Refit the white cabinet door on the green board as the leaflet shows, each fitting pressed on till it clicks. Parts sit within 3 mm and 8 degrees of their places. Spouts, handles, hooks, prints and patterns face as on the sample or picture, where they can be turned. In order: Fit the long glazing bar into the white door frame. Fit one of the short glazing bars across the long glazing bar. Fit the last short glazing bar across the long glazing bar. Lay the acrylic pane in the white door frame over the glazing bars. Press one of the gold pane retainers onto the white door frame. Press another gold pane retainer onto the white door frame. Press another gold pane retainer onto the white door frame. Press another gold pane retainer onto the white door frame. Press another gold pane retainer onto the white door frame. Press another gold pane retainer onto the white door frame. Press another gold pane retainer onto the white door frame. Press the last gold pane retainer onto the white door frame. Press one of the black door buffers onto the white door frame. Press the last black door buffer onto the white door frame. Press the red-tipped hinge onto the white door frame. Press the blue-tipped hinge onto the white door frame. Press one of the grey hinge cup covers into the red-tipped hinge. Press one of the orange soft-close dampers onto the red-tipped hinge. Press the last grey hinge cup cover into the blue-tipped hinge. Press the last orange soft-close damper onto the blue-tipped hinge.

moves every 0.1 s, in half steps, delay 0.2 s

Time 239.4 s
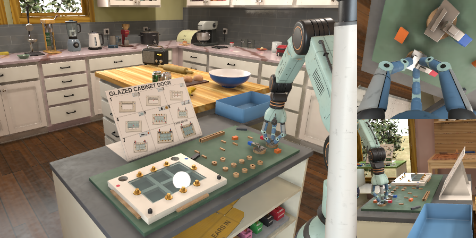C520 R602633547499600500436499576014t500486646i514507647m486507647e600518479

R500502500t500507497i489495494m514493493
Rt500506497i491496495m512494494
Rt500507497i489495495m513493493
Rt500508496i488494494m515492492
Rt500509496i487494493m516491491
R500498500m516492491
R500486500
R498470501t500508496i489495494m514494493
R496452499t500506497i491497496m512496495
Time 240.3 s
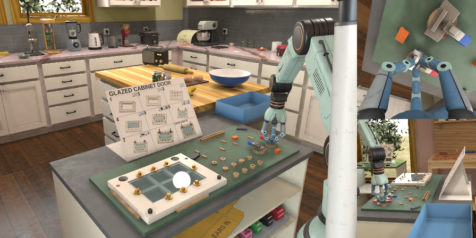C520 R603633547499600500436500576012t500487646i513506646m487506647e601518478

R486442493
R456446476m512496494
R425460460t500507496i490496495m514495493
R408474452t500508496i488495494m515494492
R404488449t500509495i487495493m516493491
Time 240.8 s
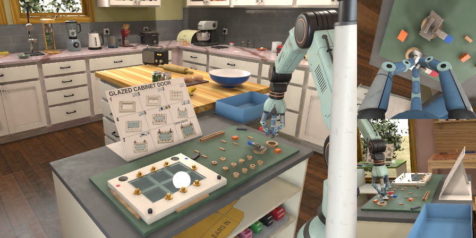C520 R596620544499600500436499577012t500487646i513506646m487506647e597510470

R403496447t500508496i488496494m515494492
R404498449t500506497i491497496m512496494
R402498450
R404500449t500507497m513495494
R404500449t500508496i489496495m514494493
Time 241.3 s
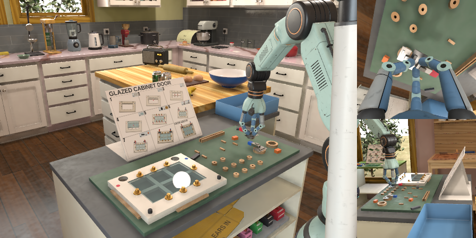C520 R570618530499600500436499577012t500487646i513506646m487506647e587505461

R403500447t500507496i490497495m513495493
R403500447t500508496i489496495m514494493
R404500449t500507497i490497496m513495494
R402500450t500508496i489496495m514494493
R402500450t500507496i490497495m513495493
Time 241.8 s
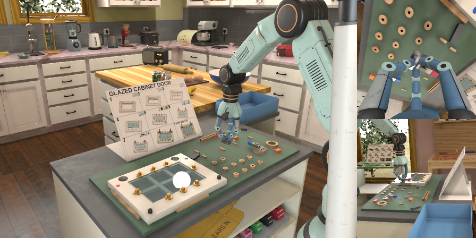C520 R544618516500600500436500576012t500487646i513506646m487506647e577504455

R403500447
R405498449t500508496i489496495m514494493
R405500447t500506497i491497496m512496494
R404500449
R401500448t500507497i490497496m513495494
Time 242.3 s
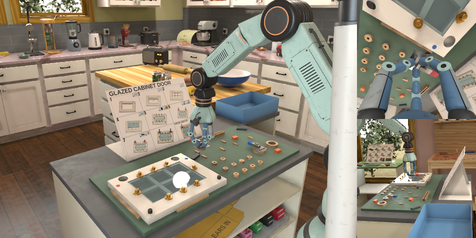C520 R518618502500600500436500577012t500488646i513506646m487506647e566507450

R404500449498500501500t500506497i491497496m512496494
R404500449
R405500449t500503498i490496495m511495494
R405500447t500499501i491498496m510496496
R403502447t500500501i490497495m511496495
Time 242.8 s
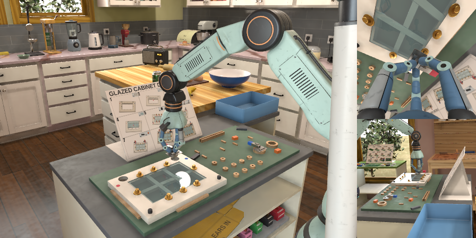C520 R491618488500600499436501577008t500493643i514505646m488505646e553514447

R404504449t500501499i489498495
R405510449t500501499i490498496m511498495
R412524451
R422536457t500502499i489498495m512497494
R442536470t500503498i487497494m514496493
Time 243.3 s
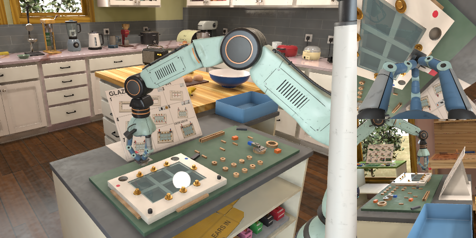C520 R465619474500600499435501576008t500492643i514504646m488504647e538528442

R464526483t500504498i486496493m515496492
R483512492t500502499i488497495m513497494
Rt500501500i490499496m511498495
hold
hold
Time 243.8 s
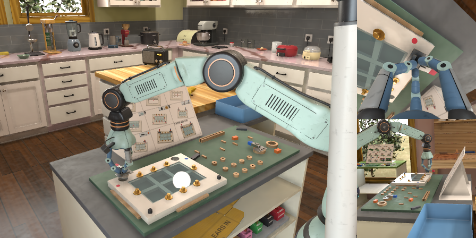C520 R454626468500600499435501576007t500493643i514504646m488504646e531536441

R499506502505500503500
R497512503509498504500
R498514501507498502500
R500516500m511499495
R499518502
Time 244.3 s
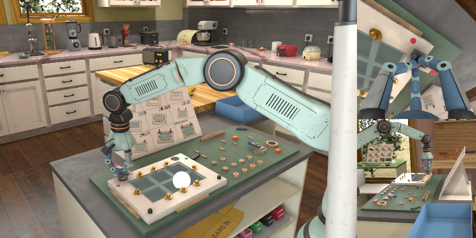C520 R454628469498600503435497576008t500492643i514505646m488504646e531535440

R500518500
R500512500
R500504500
Rm512498494
Rt500502499i488497495m514497494
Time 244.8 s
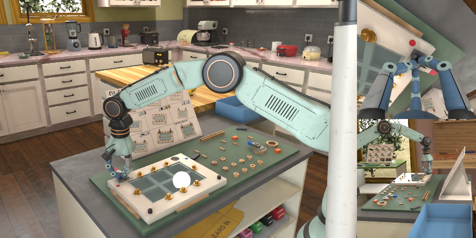C520 R454631469498600503435496576007t500493643i514505646m488504646e531537440

R500504500t500504498i486496493m516496492
R500514500
R500524500
R500532500
R500540500t500502499m514495493
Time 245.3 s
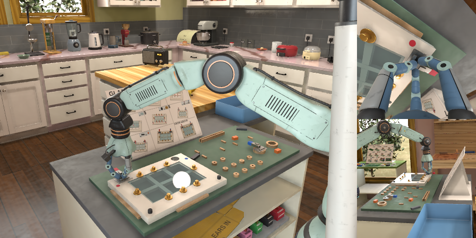C520 R454632469498600504435496576006t500494643i514504645m488504646e531537440

R500540500i486496494
R500538500
R500524500
R500510500i489497496m511496495
R500502500t500501500i496499499m504499499
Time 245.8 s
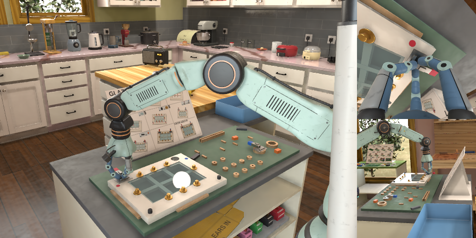C520 R454632469497600504435495576006t500494642i514504645m488504645e531537440

R500496500t500499500i501500500m499501500
R500494500t500497500i503502500m498502500
Rt500495499i504502499m496502499
Rt500486502i508508500m491507500
Rt500486503i506507501m491507501
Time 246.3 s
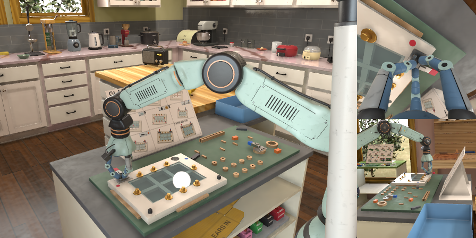C520 R454631469498600503435496576012t500490642i517505645m486505645e531537440

R500500500t500489503m494506501
Rt500494502
Ri500501501
Rt500498501
R500500500i500501500
hold
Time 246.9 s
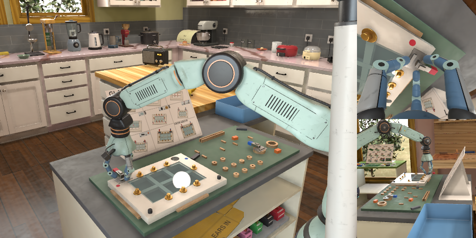C520 R454631469498600503435496576035t500474646i523513647m478512646e531537440

R500496500
R500482500
R502466499
R509452504
R524446512t500498500i502501500m498502500
R555458527
R584478542i501501500
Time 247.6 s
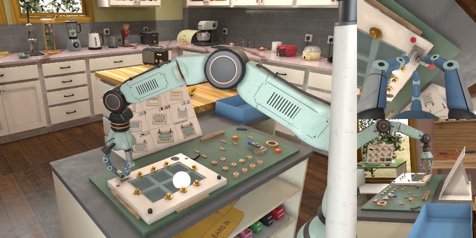C520 R455623470498600504435496576036t500474646i523513646m478513646e534531440

R596490549
R598496548
R598498548
R598500548
R598500548498500499500
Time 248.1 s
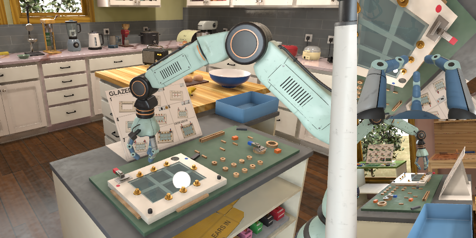C520 R478618481498600503435496576040t500472646i524514646m476514646e550515444

R598500548
R598500550
R598500548
R598498548499500496500
R598500548
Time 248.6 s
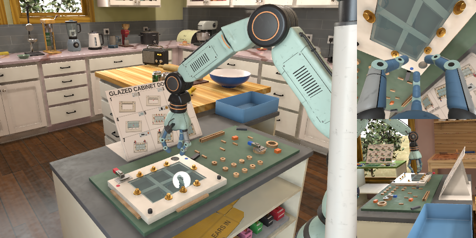C520 R505618494497600502435497576040t500472646i524514646m476514646e564507448

R598500548
R598500548
R600500548
R598500548499500498500
R598500548
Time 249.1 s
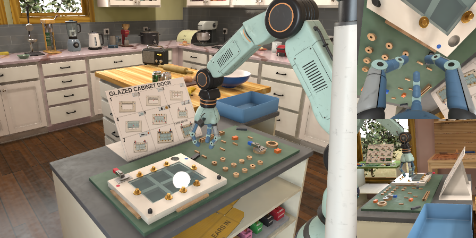C520 R532618506498600501435498576040t500472646i524514646m476514646e575503451

R597500546
R597500546499502498500
R600502548
R598508548498500499500
R595514547
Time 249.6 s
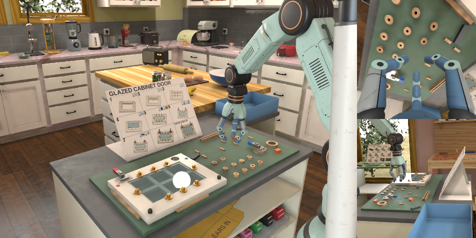C520 R558618519498600501435498576040t500472646i524514646m476514646e585502456

R590526544
R583536540
R560532530
R538524517
R517512508
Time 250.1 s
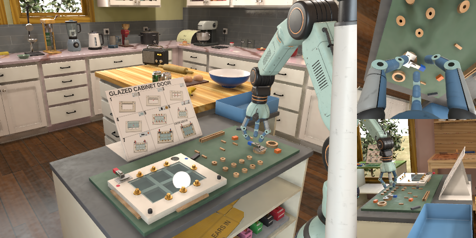C520 R582624531498600499435499576040t500472646i524514646m476514646e592507466

hold
hold
hold
R500512500
R500524500
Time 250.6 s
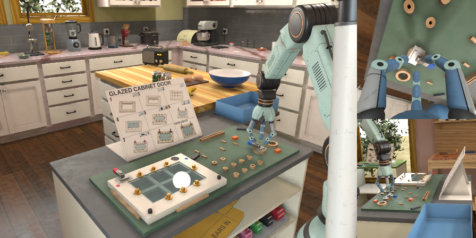C520 R585626532499600500435499576040t500472646i524514646m476514646e593508467

R499530498
R499528498t500505500i496498500m504498500
R500518500
R500508500t500505500i496498500m504498500
R500504500t500505500i496498500m504498500
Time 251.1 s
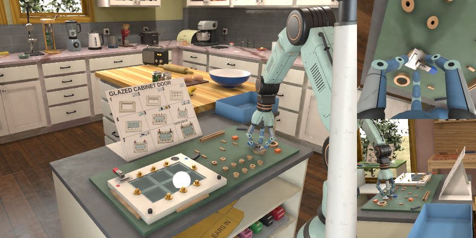C520 R585632532499600500435499576036t500475646i523513646m477514646e592511470

Rt500505500i496498500m504498500
Rt500505500i496498500m504497500
Rt500505500i496498500m504497500
Rt500505500i496497500m504497500
Rt500501500i496497500m504498500
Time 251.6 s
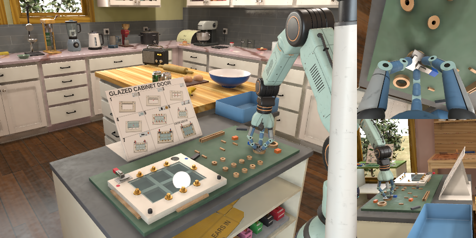C520 R585633532499600500435499576022t500482647i517510646m483510646e592511470

Rt500499500i496497500m504498500
Ri498499500m500500499
Rt500506498i495498497m505497497
Rt500510496i492496495m509495495
Ri491495495m510495495
hold
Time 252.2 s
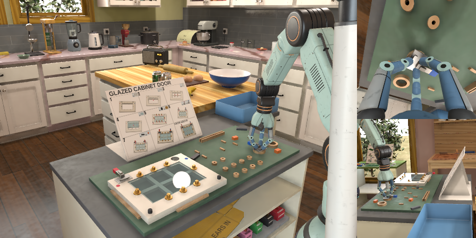C520 R585633532499600500435499576015t500485646i513507646m485508646e592511470

hold
R498486501
R498468501
R498454501t500506497i490496495m510495495
R491450496i491497496m509496496
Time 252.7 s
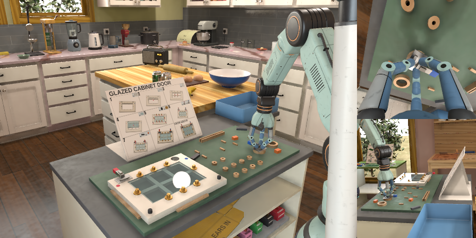C520 R585631532499600500435500576013t500487646i513506646m486507646e593510469

R457458487
R422474478499500498500t500507497i490496495m510495495
R403486470t500508496i488496494m512495494
R400492469i487495493m513494493
R402496468
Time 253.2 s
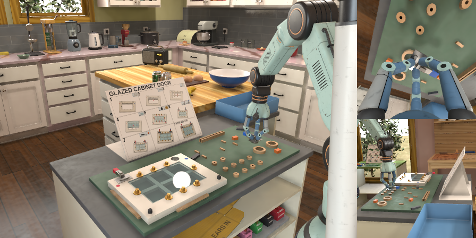C520 R574621529500600500435500576012t500488645i513506646m486507646e588506462

R400500469t500507497i489496495m511495495
R400500469499500502500t500506497i491497496m509496496
R400500469t500505497m509497496
R400500469t500506496i490496495m510496495
R400500469t500505497i491497496m509496496
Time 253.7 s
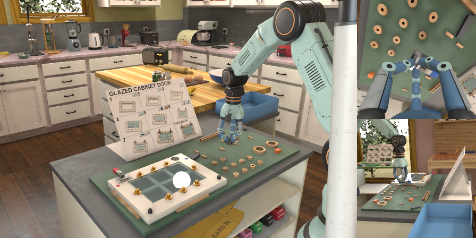C520 R547621520500600499435501576012t500488646i513506646m486507646e577507459

R400500467
R400502469m510496496
R403504470m509497496
R402510468
R407518469
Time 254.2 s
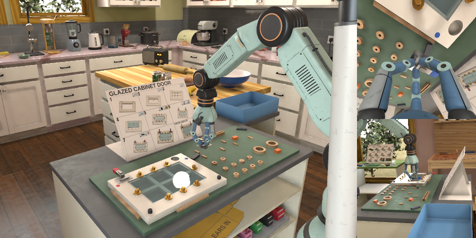C520 R520621512500600499435501576012t500488645i513506646m486507646e565512457

R416522473
R439520481
R461514488i491498496
R482508494
hold
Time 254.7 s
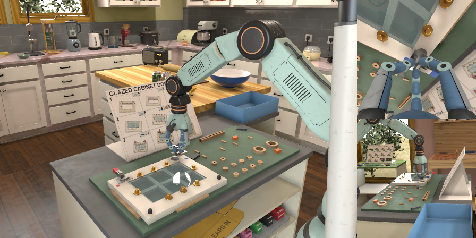C520 R499626505500600499435501576012t500488645i513506646m486507646e555520457

hold
hold
R502504499498502499500
R500510500495502497500
R500514500
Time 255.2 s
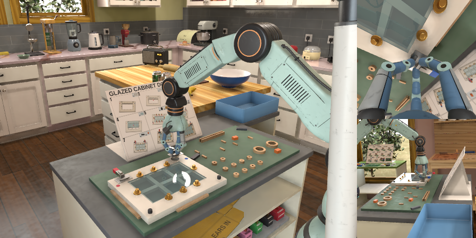C520 R497626505500600499435501576012t500488645i513506646m486507646e554520457

R500516500
R500516500
R500518500
R500512500
hold
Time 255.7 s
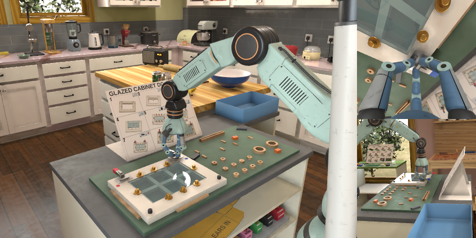C520 R497630505501600497436503577012t500488645i513506646m486507646e553523459

Rt500506497i490497495m511496495
Rt500507497i488496494m512495494
R500504500t500508496i487495493m513494493
R500512500
R500524500
R501534502
